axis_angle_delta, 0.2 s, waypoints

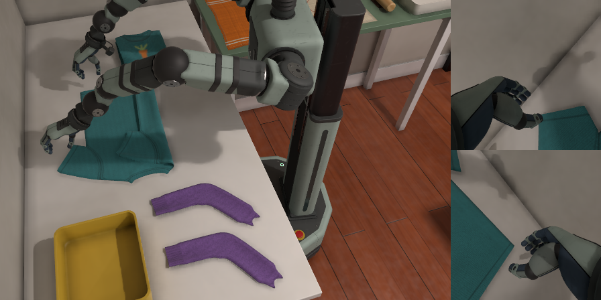R 660 -164 82, -5 -2 -100, 99 16 -5, 39, tips 13 13 105, 17 65 105, 3 65 105, -10 66 102. L 717 151 76, 25 3 -97, -96 -16 -25, 39, tips 13 -13 105, 17 -65 105, 3 -65 106, -10 -65 103. Base. Camera 315 994 1001, -7 -64 -76, -99 10 0

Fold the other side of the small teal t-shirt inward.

right position: 0.7 0.7 -1.0; rotation: -0.10 -0.86 0.49 0.5; gripper: 2.8; thumb: 0.0 0.7 -0.1; index: 0.0 -0.3 -0.1; middle: 0.0 -0.2 0.0; ring: 0.0 -0.2 0.0
left position: -0.1 0.2 -0.8; rotation: -0.21 0.97 0.09 2.7; gripper: 2.7; thumb: 0.0 -0.7 -0.1; index: 0.0 0.4 -0.1; middle: 0.0 0.2 0.0; ring: 0.0 0.1 0.0
base: 0.0 0.0 0.0
